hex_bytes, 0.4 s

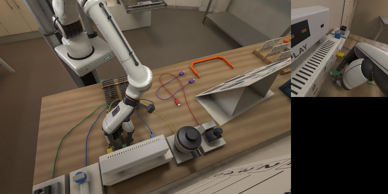R -89 583 154, 17 90 -40, -92 0 -38, 4, tips 22 49 177, 22 86 178, 9 62 102, -14 57 91, -30 56 82. Base. Camera 604, 0 82 57, 100 0 0

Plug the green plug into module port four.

6DF75276F800800800FFF7F67C68187F783F8168028107BB80280C7C07FB80E7D4800800800
